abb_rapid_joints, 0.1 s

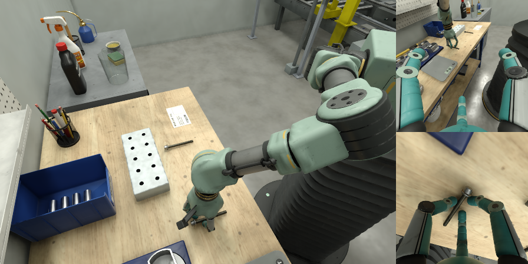R joints 109 -8 131 100 -90 -56 69, 471 -410 16, 3 -4 -100, -71 -71 1, 25, tips 0 -20 147, 17 10 147, -19 11 147. L joints 57 34 -35 96 -90 97 -146, 475 63 234, -19 -92 -35, -94 7 34, 142, tips 0 82 147, 71 -41 147, -71 -41 147. Torso joints 397. Camera 725 -307 672, -62 -29 -73, -42 91 0
T_ROB_R: MoveAbsJ [109.2,-7.7,131.0,100.1,-89.6,-55.9,69.1], vmax, fine, tool0;
T_ROB_R: g_MoveTo 25.3;
T_ROB_R: Set_thumb [0.0,-19.6,146.6];
T_ROB_R: Set_index [17.5,10.2,146.8];
T_ROB_R: Set_middle [-19.0,11.4,146.7];
T_ROB_L: MoveAbsJ [57.4,34.3,-34.6,95.8,-90.3,97.0,-146.2], vmax, fine, tool0;
T_ROB_L: g_MoveTo 142.1;
T_ROB_L: Set_thumb [0.0,82.0,146.6];
T_ROB_L: Set_index [71.1,-41.0,146.5];
T_ROB_L: Set_middle [-71.1,-41.0,146.5];
Set_torso [397.0];

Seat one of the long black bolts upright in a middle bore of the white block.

T_ROB_R: MoveAbsJ [109.0,-7.6,131.2,100.0,-89.2,-55.6,68.8], vmax, fine, tool0;
T_ROB_R: g_MoveTo 15.9;
T_ROB_R: Set_thumb [0.0,-14.6,146.7];
T_ROB_R: Set_index [12.4,7.2,146.8];
T_ROB_R: Set_middle [-15.5,8.7,146.6];
T_ROB_L: MoveAbsJ [57.5,34.2,-34.6,95.7,-90.3,97.0,-146.2], vmax, fine, tool0;
